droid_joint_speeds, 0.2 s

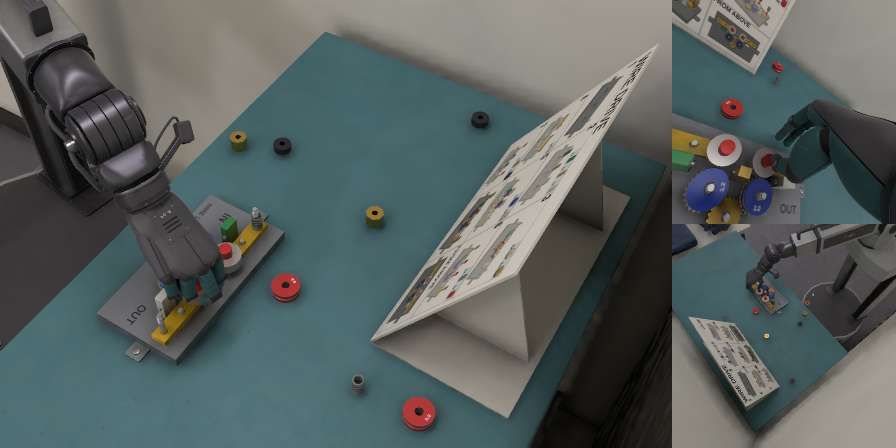R joints 10 81 85 4 -44 -6, 709 -94 68, 0 0 -100, 99 -10 0, 20, tips 14 30 121, 24 66 123, 6 65 123, -9 31 78, -18 32 70. Torso joints 703. Base. Camera 1211 -422 890, -41 48 -77, 75 66 1

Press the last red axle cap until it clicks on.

[0.00, -0.01, 0.001, 0.00, 0.00, 0.00, 0.76, 0.007, -0.001, 0.000, 0.000, 0.000, 0.000, 0.000, 0.000, 0.000, 0.000, 0.000, 0.000, 0.000, 0.000, 0.000, -0.001, 0.000, 0.000, 0.00]
